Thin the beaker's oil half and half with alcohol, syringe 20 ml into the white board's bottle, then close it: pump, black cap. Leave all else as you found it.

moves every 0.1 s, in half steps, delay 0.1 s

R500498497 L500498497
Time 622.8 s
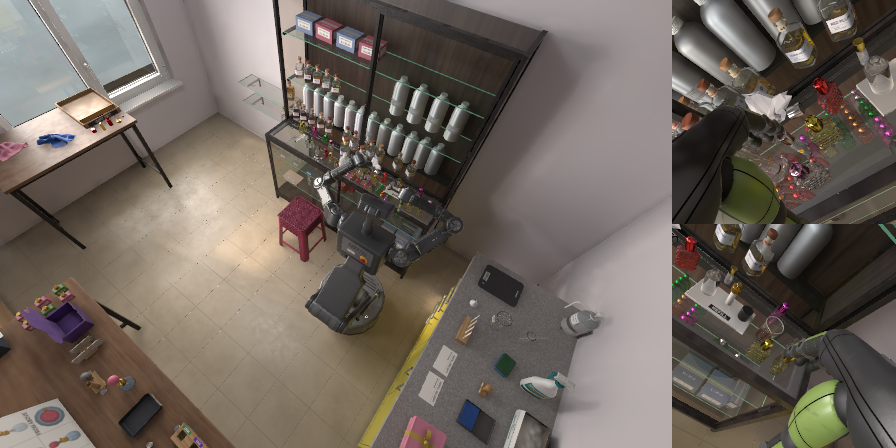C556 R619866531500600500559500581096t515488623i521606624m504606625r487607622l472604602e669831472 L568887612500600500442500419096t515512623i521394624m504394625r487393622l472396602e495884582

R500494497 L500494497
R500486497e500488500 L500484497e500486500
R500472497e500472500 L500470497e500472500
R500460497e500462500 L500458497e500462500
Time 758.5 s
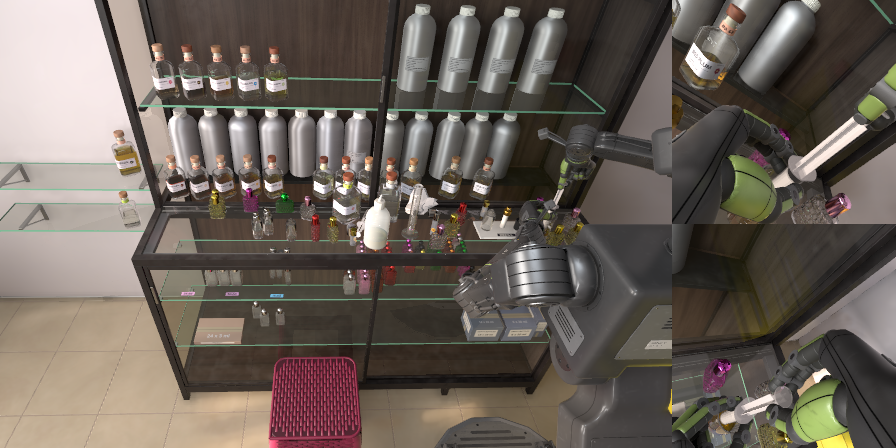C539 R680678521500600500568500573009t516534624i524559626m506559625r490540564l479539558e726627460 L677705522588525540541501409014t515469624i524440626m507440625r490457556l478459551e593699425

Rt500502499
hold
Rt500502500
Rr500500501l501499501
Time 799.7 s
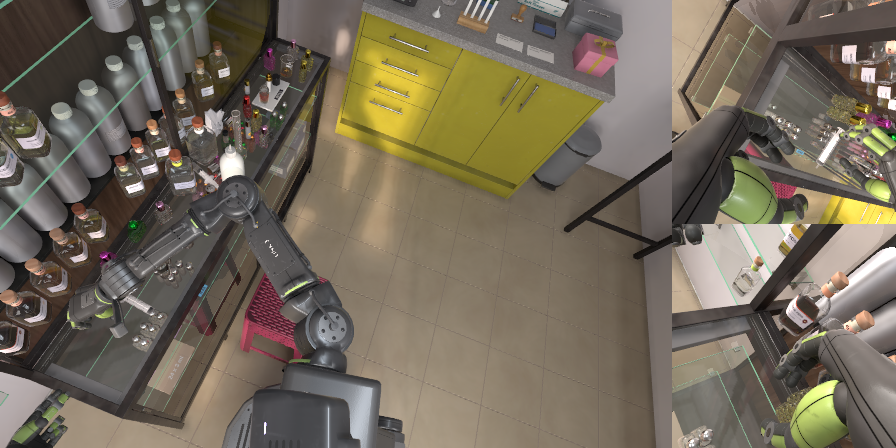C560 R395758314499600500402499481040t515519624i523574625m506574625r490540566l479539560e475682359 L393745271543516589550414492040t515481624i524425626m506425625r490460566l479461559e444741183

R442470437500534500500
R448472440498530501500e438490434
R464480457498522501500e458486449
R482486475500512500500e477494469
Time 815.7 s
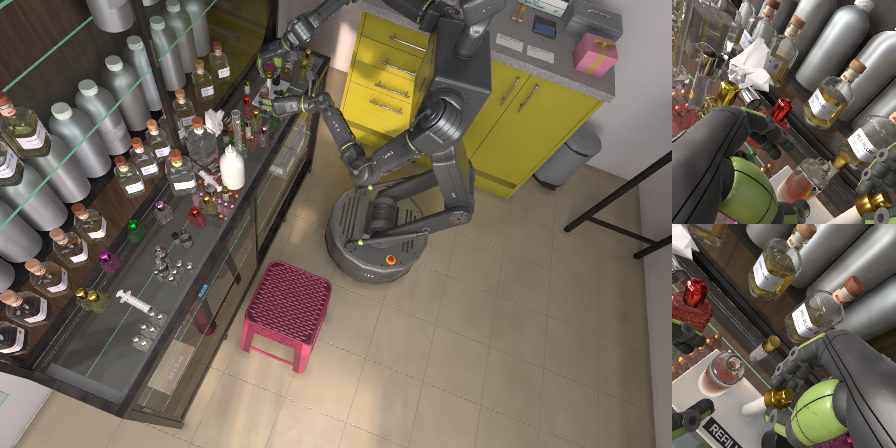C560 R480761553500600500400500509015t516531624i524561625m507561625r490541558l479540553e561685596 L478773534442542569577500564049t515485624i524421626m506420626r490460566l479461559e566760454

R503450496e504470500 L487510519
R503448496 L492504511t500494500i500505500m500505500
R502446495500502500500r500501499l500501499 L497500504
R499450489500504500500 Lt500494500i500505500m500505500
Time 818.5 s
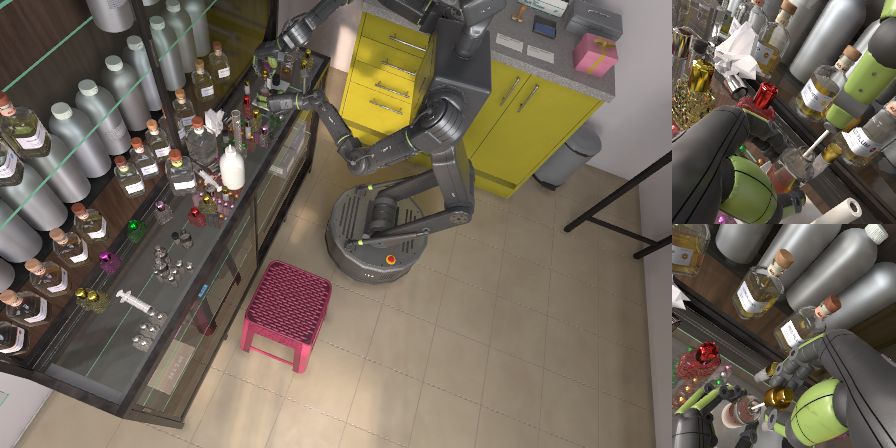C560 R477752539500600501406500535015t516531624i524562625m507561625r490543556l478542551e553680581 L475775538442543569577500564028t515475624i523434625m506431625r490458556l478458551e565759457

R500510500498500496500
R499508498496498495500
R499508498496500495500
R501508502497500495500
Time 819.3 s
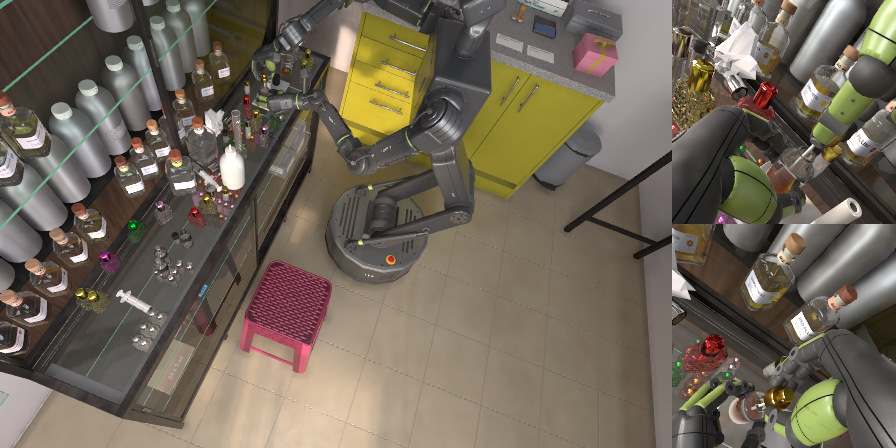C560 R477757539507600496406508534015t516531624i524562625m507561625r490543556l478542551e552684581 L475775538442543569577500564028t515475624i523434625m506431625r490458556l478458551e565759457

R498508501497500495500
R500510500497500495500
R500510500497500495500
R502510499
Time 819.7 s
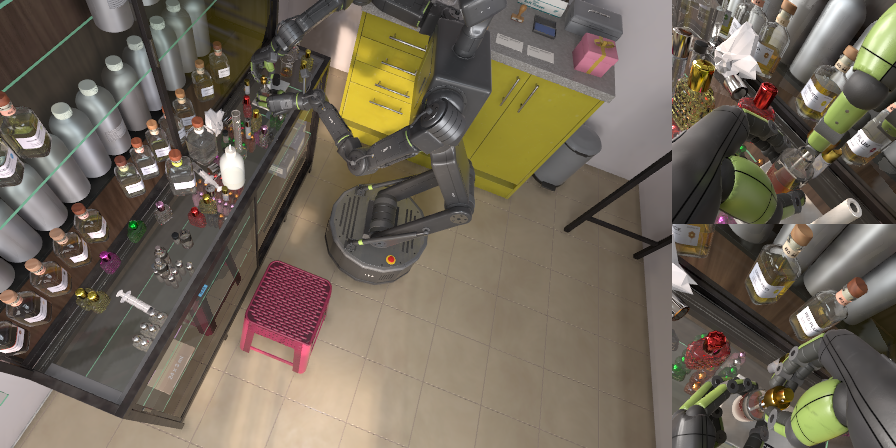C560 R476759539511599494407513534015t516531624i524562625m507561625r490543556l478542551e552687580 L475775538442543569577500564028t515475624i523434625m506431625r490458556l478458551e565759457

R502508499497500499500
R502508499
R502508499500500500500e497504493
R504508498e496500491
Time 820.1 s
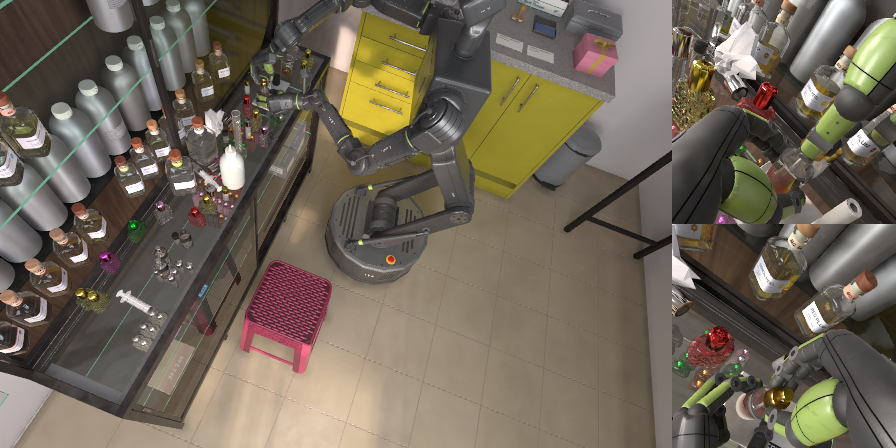C560 R476762539513599492407514533015t516531624i524562625m507561625r490543556l478542551e552688579 L475775538442543569577500564028t515475624i523434625m506431625r490458556l478458551e565759457

R504508498
R504508498
R504510498
R502494499t502519494m498489496 Lt503471490i498516495m499515494r500499500
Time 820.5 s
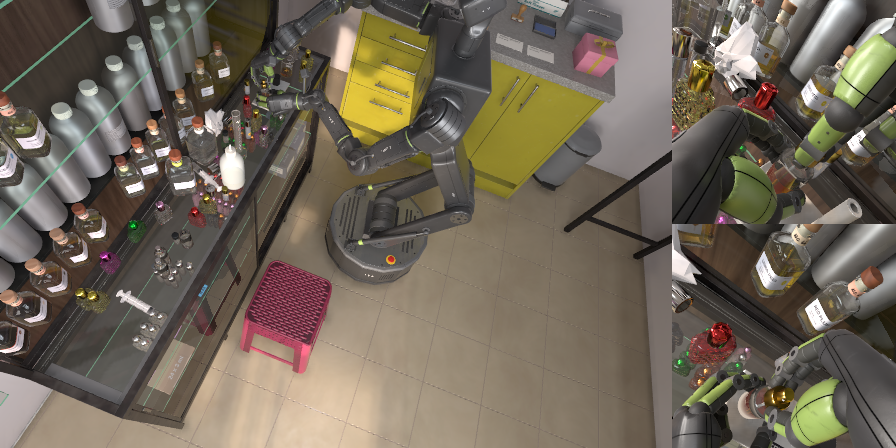C560 R476764539512599493407514533015t516530624i524561625m507560625r490543556l478542551e552688579 L475775538442543569577500564028t515475624i523434625m506431625r490458556l478458551e565759457

hold
Rm499490496
Rm500491496
hold
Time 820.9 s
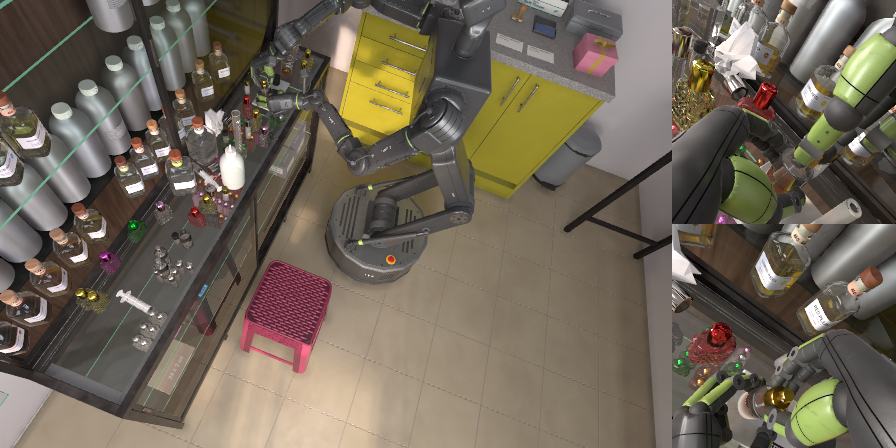C560 R476763539513599493407514533015t517531624i524561625m505560625r490543556l478542551e552688579 L475775538442543569577500564027t515475624i523434625m506431625r490457556l478458551e565759457

hold
R504498498
R507498497
R507498497
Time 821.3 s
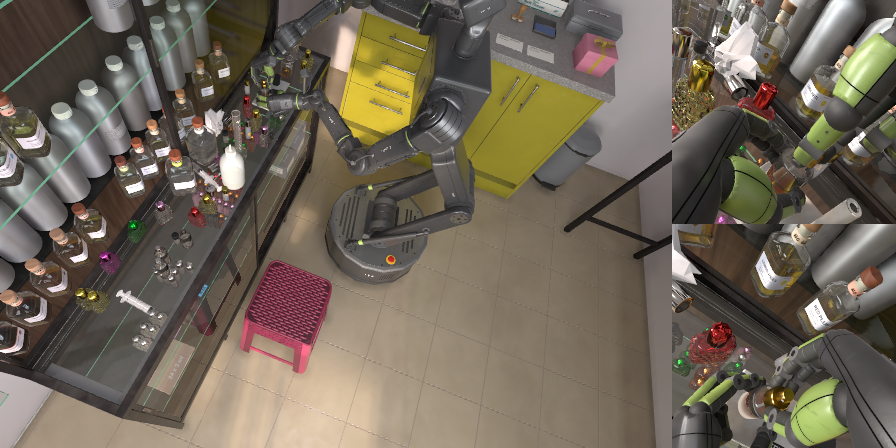C560 R477764539513599493407514533015t517531624i524562625m505560625r490543556l478542551e552688579 L475775538442543569577500564027t515475624i523434625m506431625r490457556l478458551e565759457

R506498495
R506500495504500505500t500519493
R506502495507500510500t500521493
R506502495509500514500t500523491i498488496m500489495
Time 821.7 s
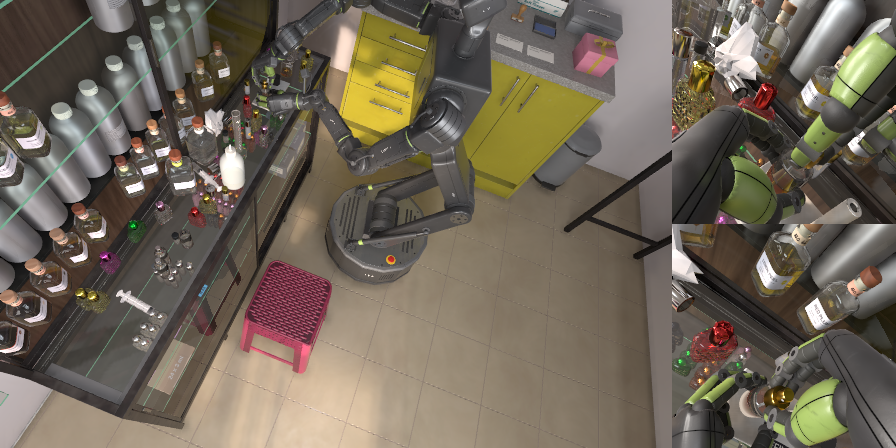C560 R477764539510599495407511534015t517531624i524562625m505560625r490543556l478542551e552687579 L476775538442542569577500564027t515475624i523434625m506431625r490457556l478458551e565759457

R507502497509500514500t501526490i498487495m500487494
R505502497508500512500t502527490i498486495m500486494
R502502499504500509500
hold
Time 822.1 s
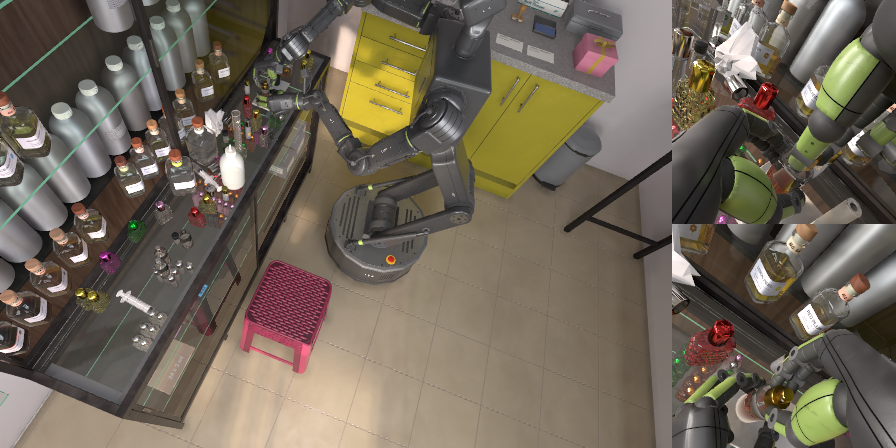C560 R477764539500600501406500534014t516532624i524562625m506560626r490543556l478542551e552687579 L476775537442543569577500564027t515475624i523434625m506432625r490457556l478458551e565759457

Rt501523491i498488496m499488494
Rt501525490i497487496m499487494
Rt500518494i498491497m500490496
Rt501521492i498489496m500489495 Lt502478494i499512497m500512497
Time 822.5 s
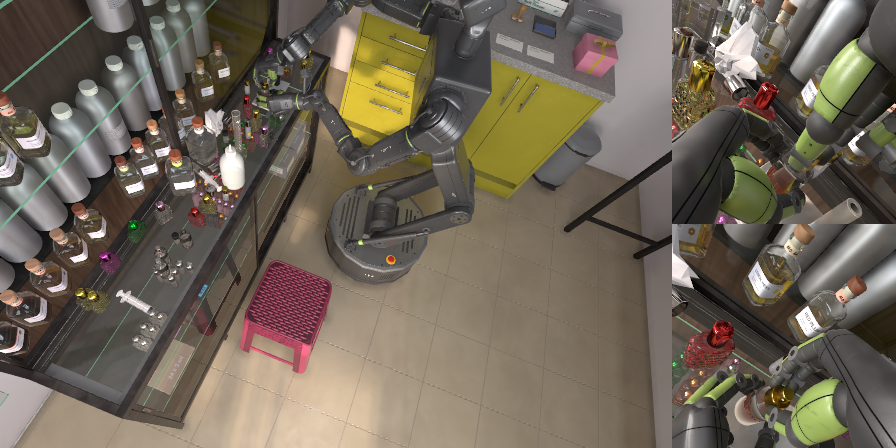C560 R477764539499600501406499534014t516532624i524562625m505560625r490543556l478542551e552687580 L476775538442543569577500564027t515475624i523434625m506432625r490457556l478458551e565759457

Rt501524491i498487495m500488494 Lt501492498i500504499m500504499
Rt502526490i497486495m500486494 Lt500501500i500499500m500499500
Lt500503500i500497500m500497500
Lt500504500i499495500m500495500
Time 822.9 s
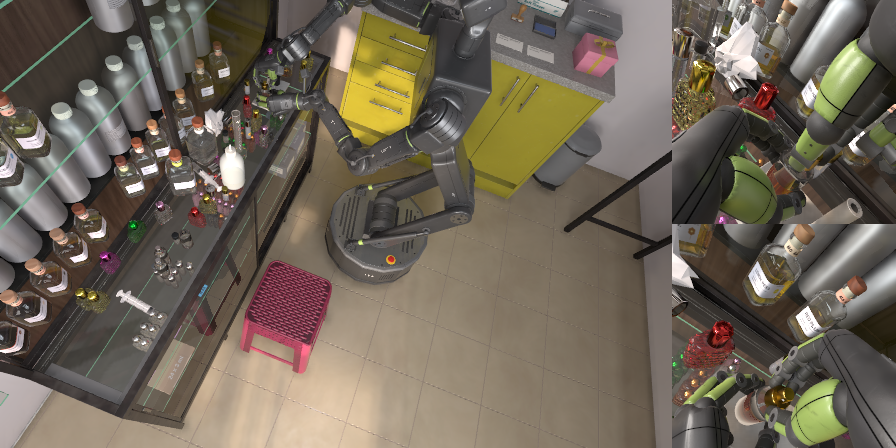C560 R477764539499600501406499534014t516532624i524561625m506560625r490543556l478542551e552687580 L476775537442543569577500564031t515478624i524433625m506430625r490457556l478458551e565759457

Lt500506500i500491500m500492500r500501502l500500503
Lt500504500i500493500m500496500r500502506l500501503
L503498496t500502500i500496500r500501504l501502506
L505498496t501493500i500505500m500505500r500502508l501502507
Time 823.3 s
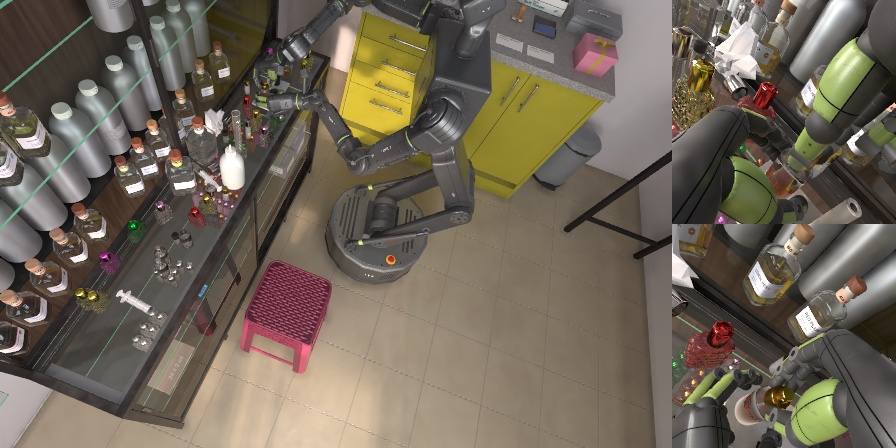C560 R477764539499600500406499534015t516531624i524562625m506560626r490543556l478542551e552687580 L475775538442543569577500564043t514483624i524424626m506424625r490459560l478459553e565759457

L505498496t501494500i500505500m500505500
Lt500494500i500505500m500505500
L501498497t500496500i500506500m500505500
Lt500501500m500505500
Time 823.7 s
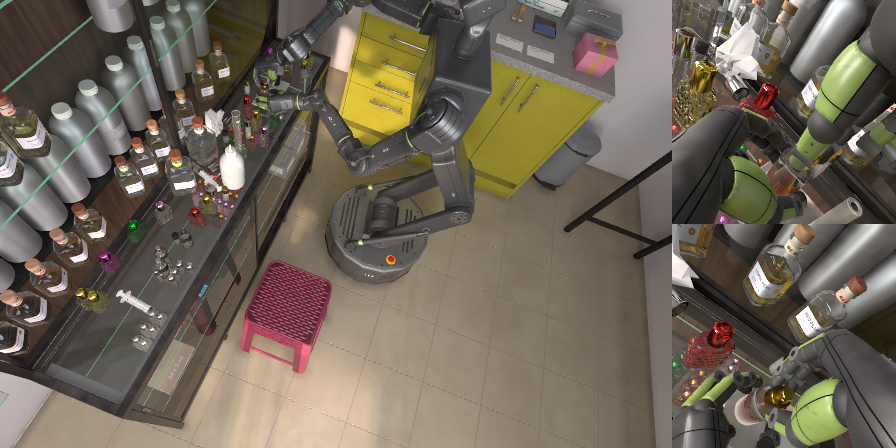C560 R477764539499600500406499534015t516531624i524562625m506560626r490543556l478542551e552687580 L476775537442542569577500564033t515477624i523430626m506429626r490460566l479461560e565759457

Li500506500m500500499
Lt500494499i500503499m500503499
Lt501481496i499506498m500507497r500499498l500500498
Lt502471492i499511496m500513496r500500497
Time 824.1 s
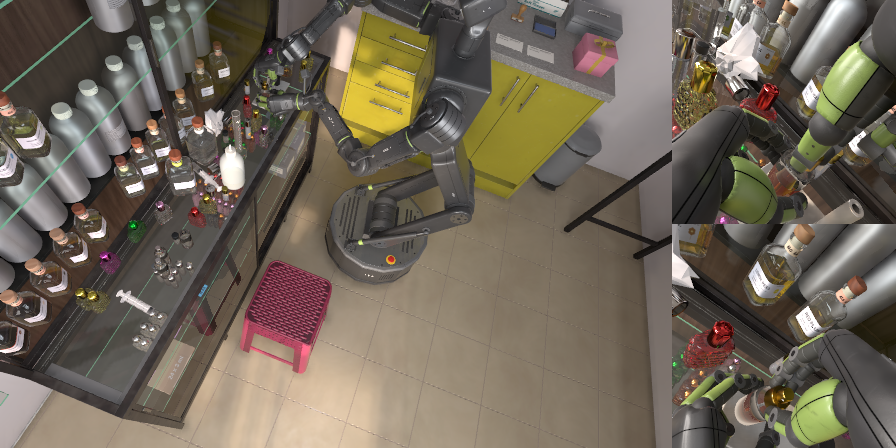C560 R477764539499600500406499534015t516531624i524562625m506560626r490543556l478542551e552687580 L476775537442543569577500564030t515477624i524433625m506431625r490460566l479461560e565759457

Lt503470490i498513496m500514495l501500497
Li498514496m499515495r500500497l501500497
Lr500500497
Lr500500497l500500498
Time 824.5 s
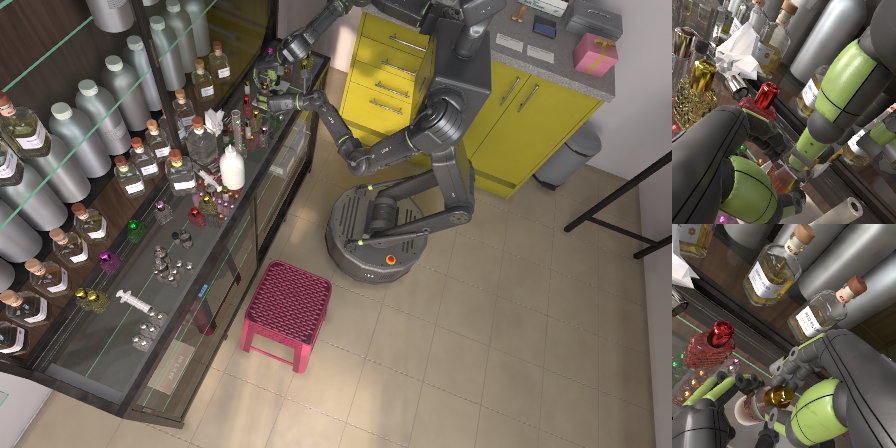C560 R477764539499600500406499534015t516531624i524562625m506560626r490543556l478542551e552687580 L476775537442543569577500564028t515475624i523433625m506431625r490460563l479461556e565759457

Lr500500497l500500498
R502500499
Lr500499497l500499498
Rt500526489
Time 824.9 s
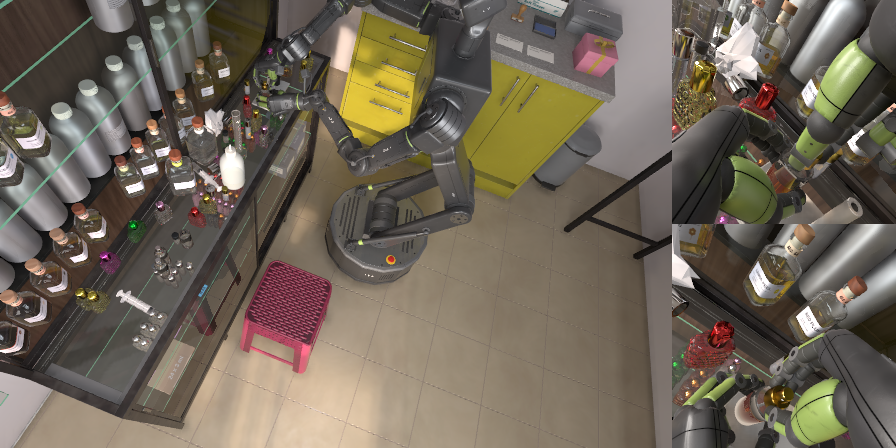C560 R477764539499600500406499534015t516531624i524562625m506560626r490543556l478542551e552687580 L476775537442543569577500564028t515475624i523433625m506431625r491460559l479461554e565759457

hold
Lt502472491r499499498l500499498
L501498497498500501500
hold
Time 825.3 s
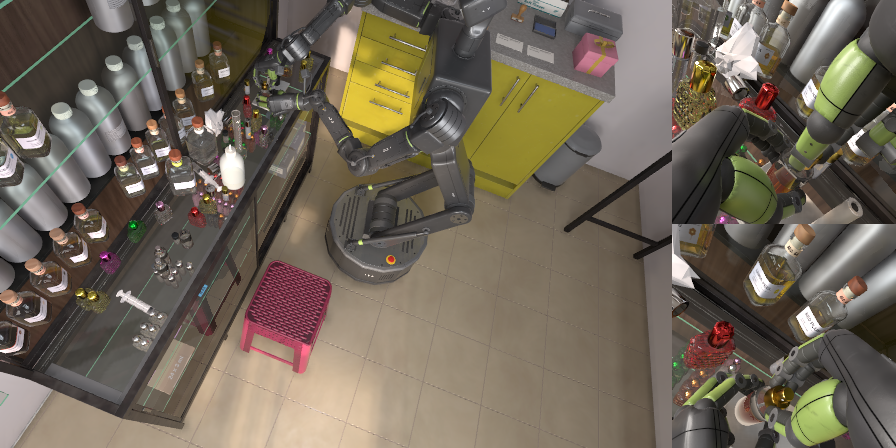C560 R477764539499600500406499534015t516531624i524562625m506560626r490543556l478542551e552687579 L476775537442543569577500564028t515475624i523433625m506431625r490459557l479459552e565759457

hold
R502500499500524500500t500525491 Lr500498499l500499499
R502500499500552500500t500524491i498487496m499487494e484504452
R502500499500568500500
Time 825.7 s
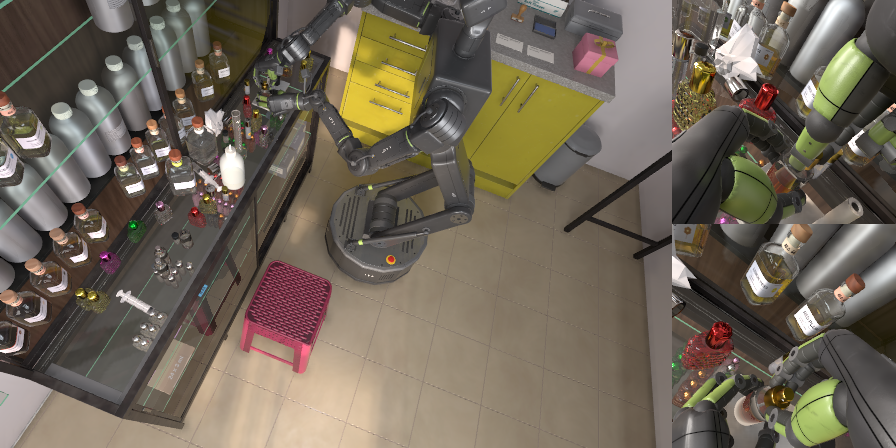C560 R477764539499600500414499551015t515531624i524561625m506560626r490543556l478542551e550687575 L476775537442543569577501564028t515475624i523434625m506431625r490457556l478458551e565759457

R504500498500576500500t502523492i498489496m499488494
R504500500500580500500i498490496
R504500500500578500500e487548420
R504500500500572500500e496558425
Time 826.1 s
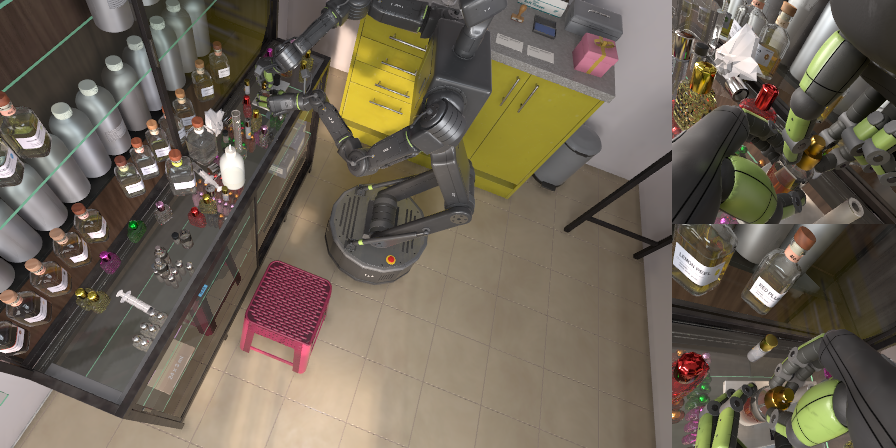C560 R477764538500600501455499589015t514531624i524561625m506560625r490543556l478542551e547694560 L476775537442543569577501564028t515476624i523434625m506432625r490457556l478458550e565759457

R505500502500562500500t502518494i498492497m500491496e502558428
R507502501500536500500t501506498i499497499m500497499 L502498499
Rt500499500i500501500m500501500
R505500502500502500500t499497500i500503500m500503500
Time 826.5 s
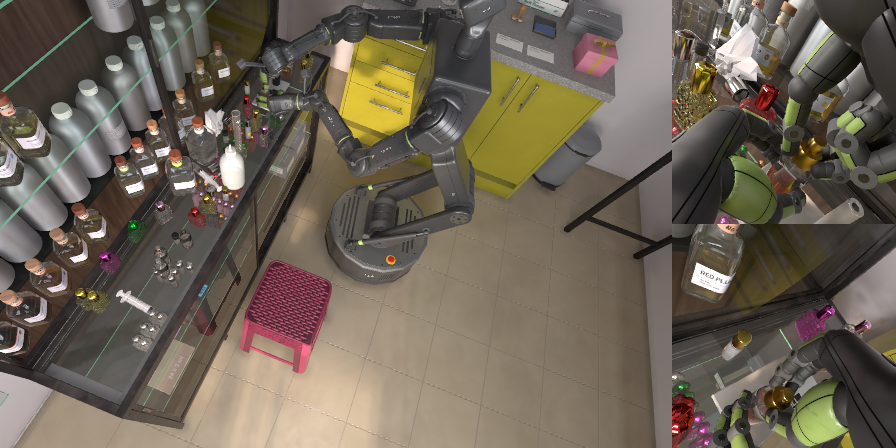C560 R477764538500600501482499598016t515530624i524561625m506560625r490543556l478542551e547701551 L476775537442543569577501564028t515476624i523434625m506432625r490457556l478458550e565759457

Rt499495500i500505500m500505500
Rt500496500i500506500m500508500r500500503l500498504
Ri500505500m500505500r500499504l500499503
Rt501500500i500502500r500498507l501498506
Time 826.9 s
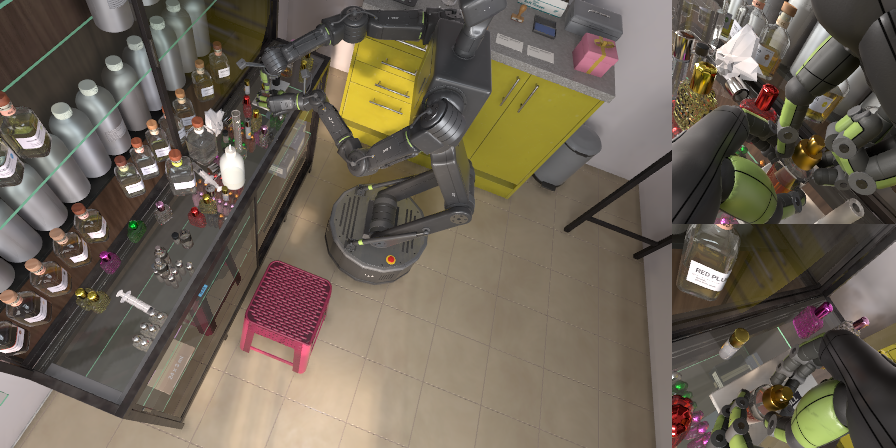C560 R478765539500600501483499598028t514525624i524568625m506568625r490542558l478540554e547701551 L476775537442543569577501564028t515476624i523434625m506432625r490457556l478458550e565759457

Rr500499504
R500498500r500501504l500500503
R500500500500494500500r500500502l500500502
R502500499499472498500r500500502e502514537
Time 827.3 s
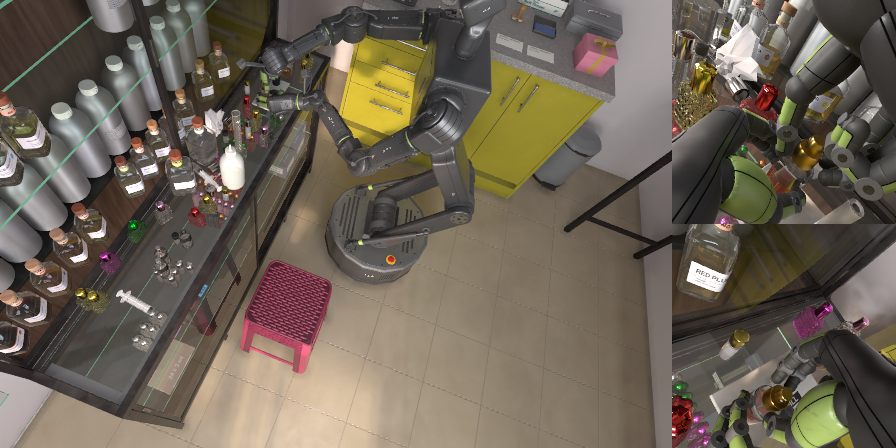C560 R477765538500600501482499598028t515525624i524568625m506568625r490542563l478540557e547701551 L476775537442543569577501564028t515475624i523434625m506432625r490457556l478458550e565759457

R501498502499450498500
R501496502498432501500r500500501l501500501
R500496500499420503500r500499501
R502498499500412500500
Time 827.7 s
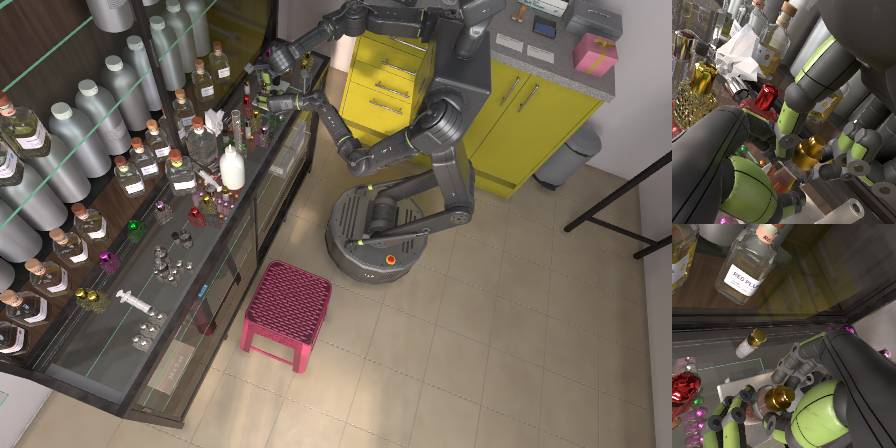C560 R477765538500600500444500583028t515525624i524568625m506568625r490541565l478539559e549701569 L476775537442543569577501564028t515475624i523434625m506432625r490457556l478458550e565759457

R502498499500408500500r500499501
R502496499500408500500
R501496502500408500500
R501498502500410500500e525494554
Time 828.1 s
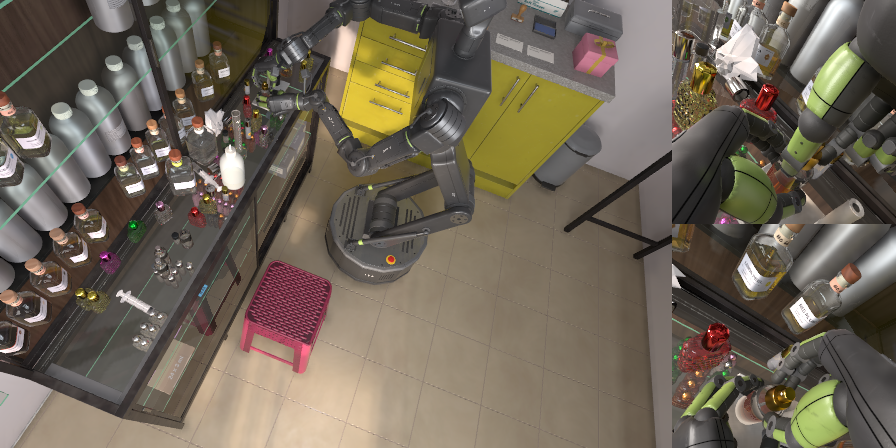C560 R477765539500600501402500519028t515525624i524568625m506568625r490540566l479539559e555700586 L476775537442543569577501564028t515475624i523434625m506432625r490457556l478458550e565759457

R502500499500416500500t500504500i500496500m500495500
R499496498498424501500
R500498500498438501500t500504500m500495500
R500498500500464500500t500504500i500496500m500495500
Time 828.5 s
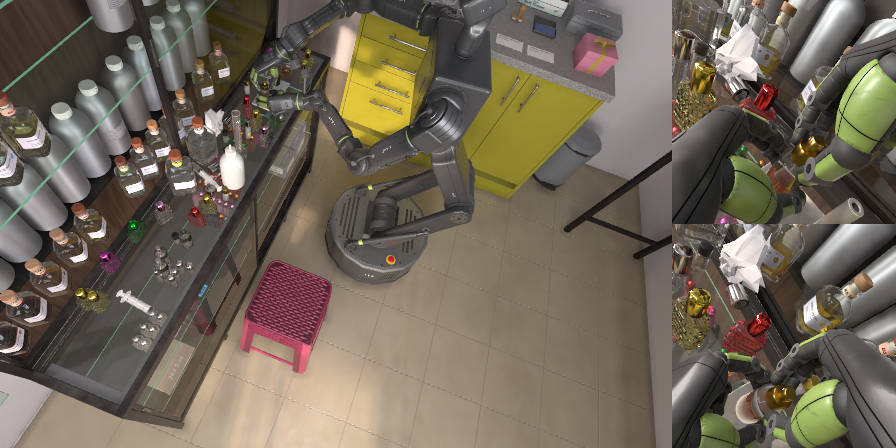C560 R477765539500600500405500468021t515528624i524565625m506564625r490540566l479539559e559700593 L476775537442543569577501564028t515475624i523434625m506432625r490457556l478458550e565759457

R502498499m500495500
Rt500499500i499501500m500495500
Rt500504499i499498500m500498499
Rt501514496i499494498m500495497r500500498l500500498
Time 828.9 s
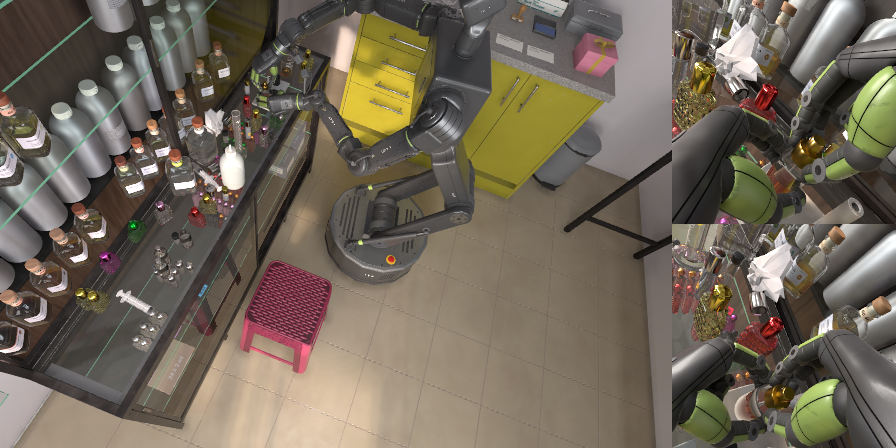C560 R477765539500600500409500458019t515528625i524564625m506560626r490540566l479539559e559701593 L476775537442543569577501564028t515475624i523434625m506432625r490457556l478458550e565759457

R504498498500506500500t501519495i499491498m500493496r500500497
R504498498500526500500t501517495l501500497
R501498497500550500500t502516495m500492496r500500497
R501498497500568500500i498491497r500500497l501501498e484488475
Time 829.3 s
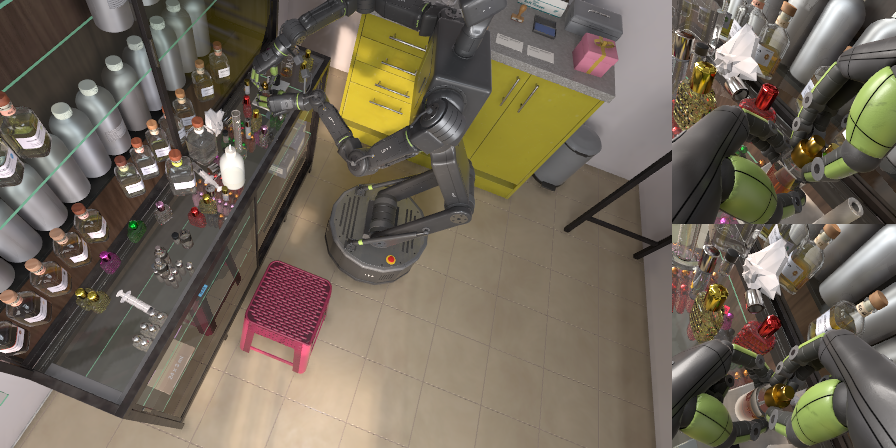C560 R477765539500600500404501471015t514531624i524563625m506560625r490540563l479539557e558700592 L476775537442543569577501564028t515475624i523434625m506431625r490457556l478458550e565759457

R503498496500580500500t503517495i498491497l501500498
R503498496500588500500t503519493i498490496m499491496r500500497l500500498
R501498497500594500500t504522492i498489496m499490495l500500498
R501496497500596500500t504523491i498488496m499489495r500501497l500500498e469508420
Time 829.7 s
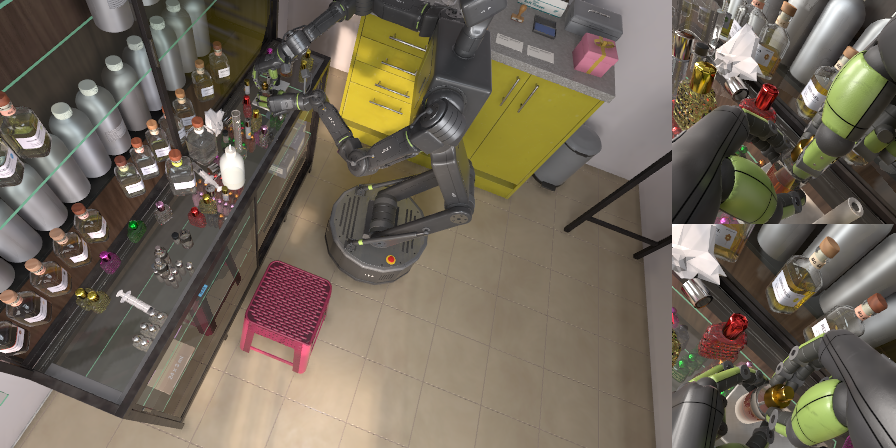C560 R477765539501600500405501531015t514531624i524563625m506560625r490540560l479540554e553700582 L476775537442543569577501564028t515475624i523434625m506431625r490457556l478458550e565759457

R503496496501594502500t504523492l500501498
R503496496501590502500r500501498l500501498 Lt501472490m500515494
R504498498500586500500
R504498498499578498500
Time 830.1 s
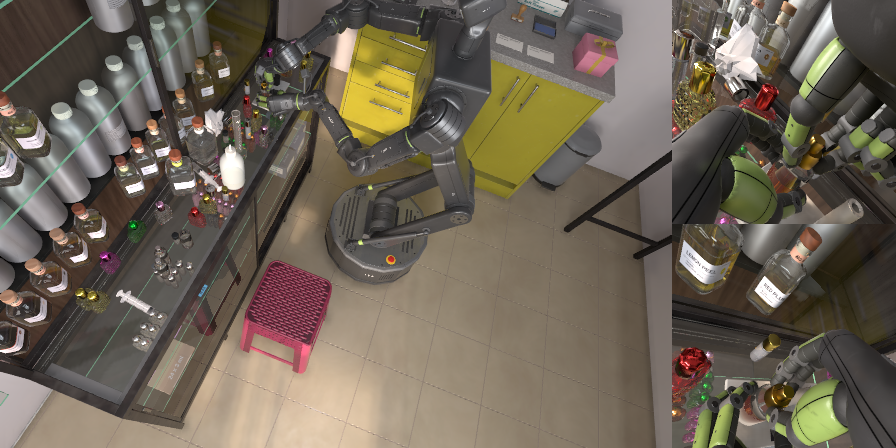C560 R477765539499600500447500585015t515531624i524563625m506559625r490541557l478541552e548703563 L476775537442543569577501564028t516475624i523433625m506431625r490457556l478458550e565759457

R504498500499564498500t503517494i499491497m500493497r500501499l500501499
R504498500502538499500t501506498i500497499m500497499r500501500l500501500
Rt500499500i500501500m500501500r500500501l500500501
Rt500497500i500504500m500503500r500499501l500499501
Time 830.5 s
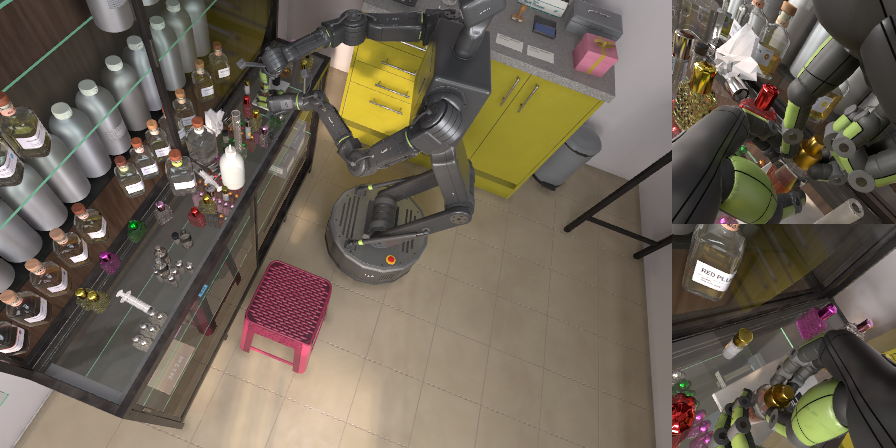C560 R477765538500600500483500598016t514530624i524563625m506560625r490542557l478542551e548704550 L476775537442543569577501564028t515475624i523433625m507431625r490457556l478458550e565759457

R503498501500494500500t500496500i499505500m500505500
R503498501500472500500e497490537
R501498502500448500500i500501500
R501498502500432500500m500503500r500500502l501500502
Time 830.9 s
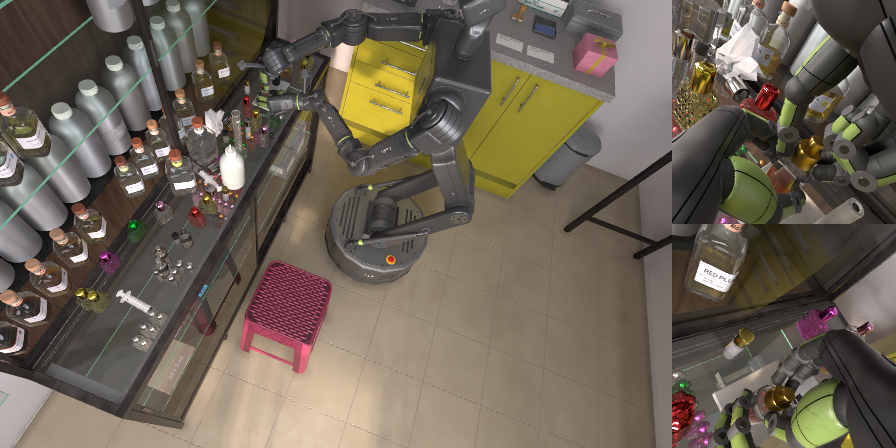C560 R477765538500600501469499595025t514526624i523568625m506564625r490541558l478541552e548703559 L476775537442543569577501564028t515475624i523433625m507431625r490457556l478458550e565759457

R502498499498420501500l501498503
R502498499500412500500m500502500r500501505l501499505e517486589
R503498501500408500500t501500500i500501500r500500504
R502496499499408498500m500501500l500500503
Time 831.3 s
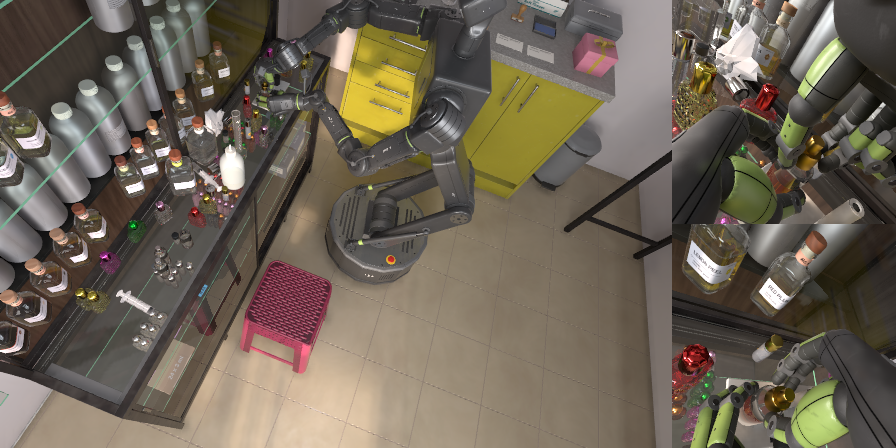C560 R477765538500600501419500559026t514526624i524567625m506567625r490541561l479539556e552700578 L476775537442543569577501564027t515475624i523433625m507431625r490457556l478458550e565760457

R500496500500408500500r500500502e530494568
R500498500500410500500r500500502l500500502
R502498499498416501500t500504500i500496500m500496500r500500503
R502498499498426501500
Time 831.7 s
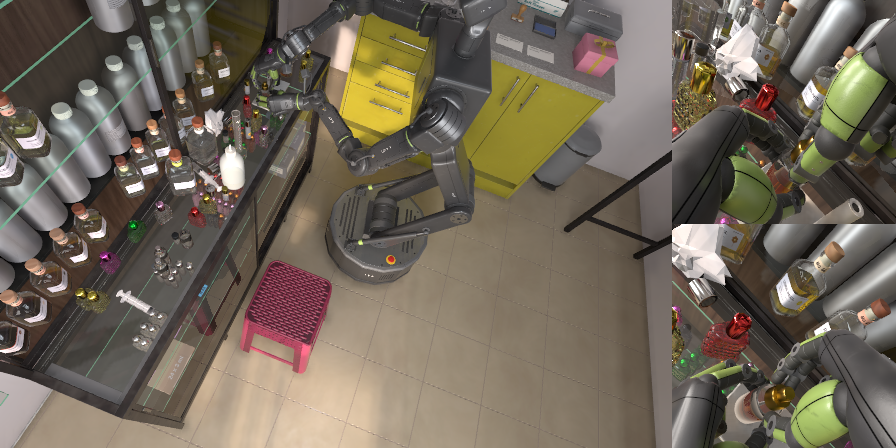C560 R477765538500600501401500487026t515526624i524567625m506567625r490541565l478539559e557700591 L476775537442543569577501564027t515475624i523433625m507431625r490457556l478458550e565759457

R500496500500438500500i500496500m500496500
R500498500500462500500t500503500i500496500m500496500e501500502
Rt500503500i500501500m500496500
Rt500498500i500501500m500496500
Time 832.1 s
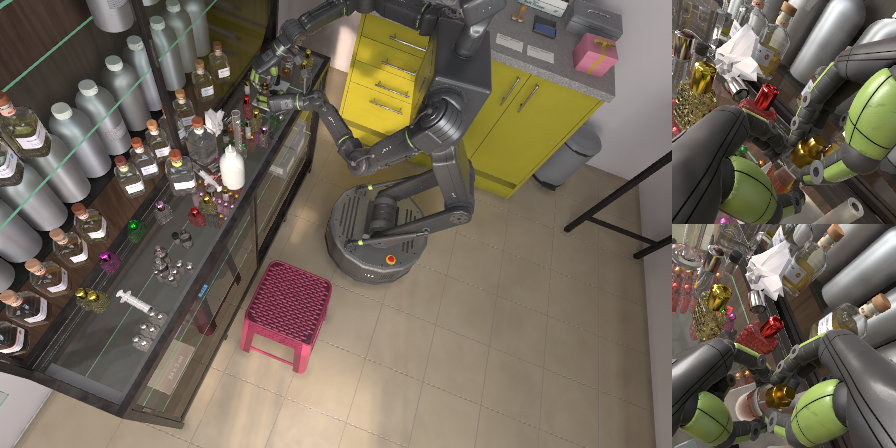C560 R477765539500600500409500458019t515529624i524564626m506563625r490541566l478539559e558700593 L476775537442543569577501564027t515475624i523433625m507431625r490457556l478458550e565759457

R502498499500502500500t500501500i500498500m500500499
Rt500510498i499493499m500496498r500500499l501500499
Rt501517495i499490498m500493497r500500497l501500497
Rt500510497i499494498m500495498
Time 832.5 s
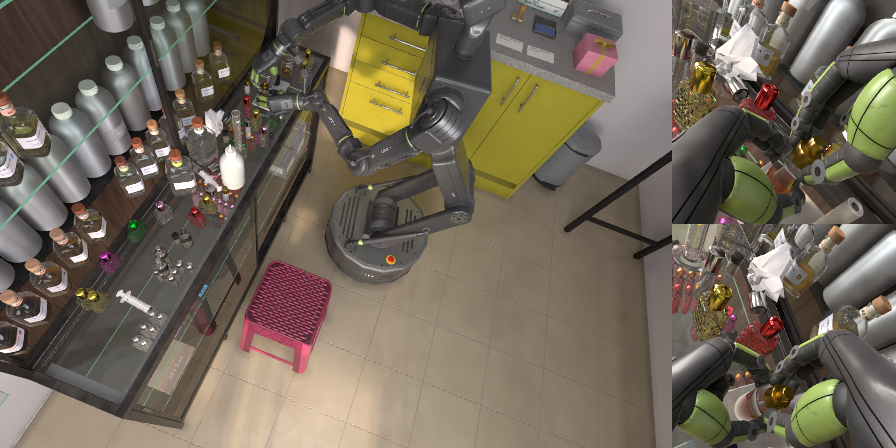C560 R477765539500600500409500459017t515531624i524564626m506561625r490541565l479539558e558700593 L476775537442543569577501564027t515475624i523433625m507431625r490457556l478458550e565759457

Rt501512497i499493498m500495498r500500497
R504498498500504500500t501515495i498491497m500494497r500500497l500500498
R504498498500526500500l500500498
R504498498500550500500t502517495i498490497m499492497r499500497l500500498
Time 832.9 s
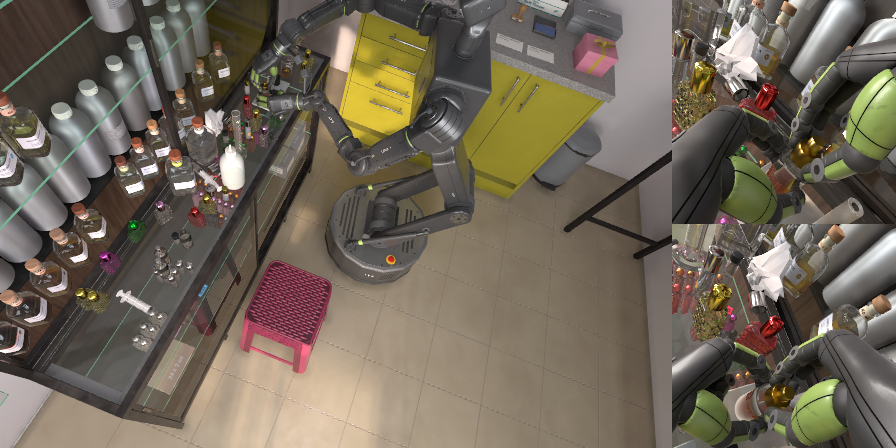C560 R477765539500600500407500462016t515531624i524563625m506560624r491540562l479539556e558699592 L476775537442543569577501564027t515475624i523434625m507431625r490457556l478458550e565759457

R503496496500568500500i498489497r499500497l500501498
R501496497500580500500t504517495l500501498
R501498497500590500500t504519494m500492497r500501497l500501498e472502445
R501498497500594500500t504521493i498488496m500491497l500501498
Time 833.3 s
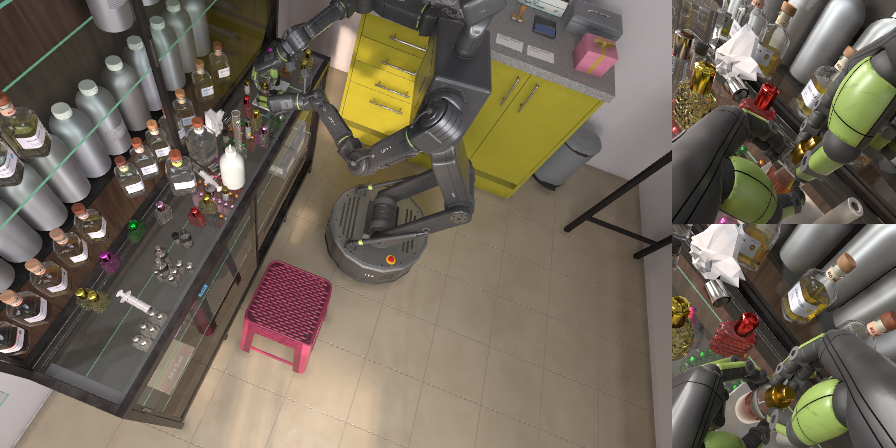C560 R477765539500600500401500515015t514531624i524563626m506560624r490540559l478540553e554699585 L476775537442543569577501564027t515475624i523433625m507431625r490457556l478458550e565759457

R501496497500594500500t504523491i498487495m500491496
R501496497500594500500r500501499l500501499e475510413
R503498496500592500500
R504496498500586500500t505523492r500501499
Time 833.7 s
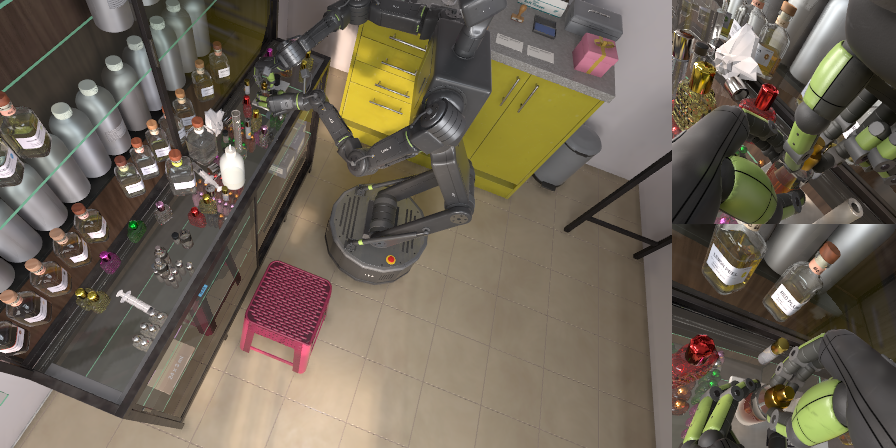C560 R477765539500600500434500575014t513531624i524562625m506559625r490541557l478542551e549701568 L476775537442543569577501564027t515475624i523433625m507431625r490457556l478458550e565759457

R504496498500576500500
R504498500500564500500t505518494i498491497m500493497r500501499
R504498500500538500500t502506498i499497499m500498499r499500500 Lt503473491i499513496m499516493
Rt500499500i500501500m500501500r500500501
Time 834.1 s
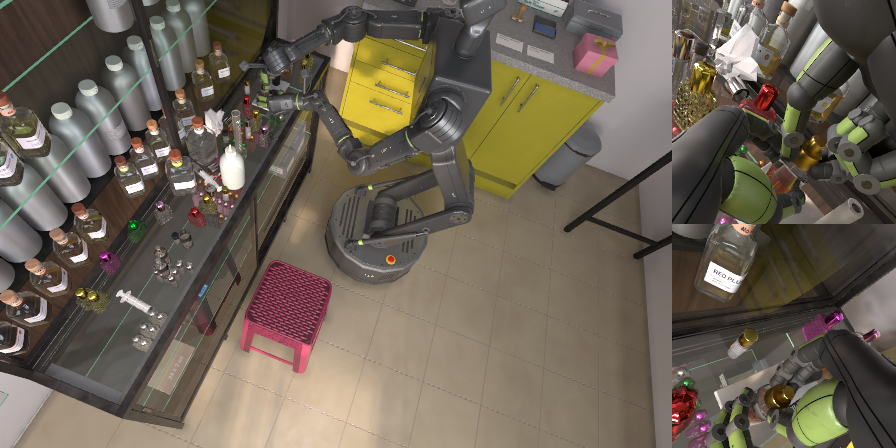C560 R477765538500600500481500598015t514531624i524562625m506559625r490542556l478542551e548704551 L476775537442543569577501564027t515475624i523433625m507431625r490457556l478458550e565759457

R504498500t499497500i500503500m500503500
R504498498500494500500t500496500i500505500m500505500
R502500499500472500500m500504500
R500498500500448500500i500502500m500504500
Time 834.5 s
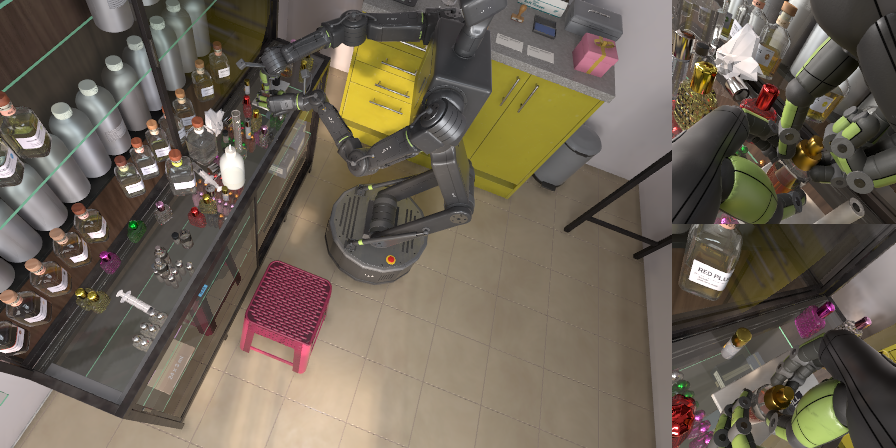C560 R477765538500600500479500598023t513527624i524566625m506563625r490542557l478542551e548704554 L476775537442543569577501564027t516475624i524434625m507432625r490457556l478458550e565759457

R501498502500430500500t501499500m500503500r500499504l500500503
R503498501500420500500l501498505
R503498501500414500500l500499503
R502496499500408500500m500501500r500498504l501498504
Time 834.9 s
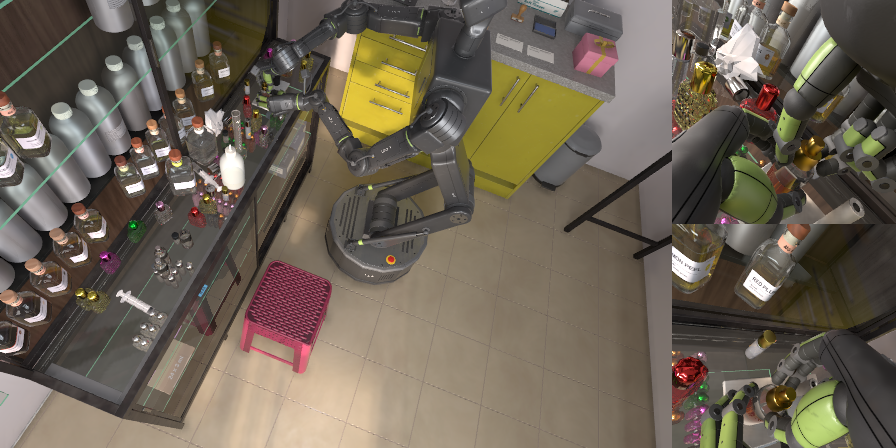C560 R477766538500600500425500566026t514526624i524568625m506567625r490541561l478540555e551703574 L476775537442543569577501564027t516475624i524434625m507432625r490457556l478458550e565759457

R502496499500406500500l500499504
R500496500500408500500r500499503e527492567
R500498500498412501500r500500502l500500502
R500498500498416501500t501504500i500495500m500496500r500501502
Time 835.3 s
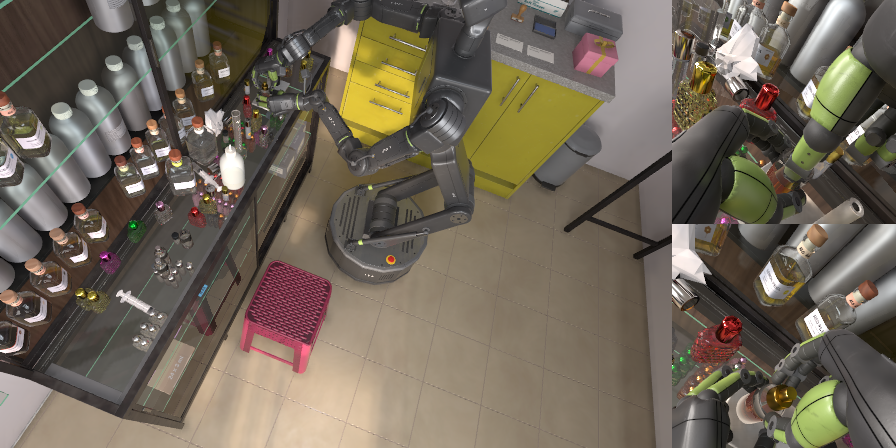C560 R477765538500600501401500511027t514526624i524568625m506568625r490539564l478539559e556701589 L476775537442543569577501564027t516475624i524434625m507432625r490457556l478458550e565759457

R500496500500424500500l501500501
R500498500500438500500i500495500
R502498499498464501500t500503501i500495500m500496501e502500504
Rt500498501i500499500m500496501
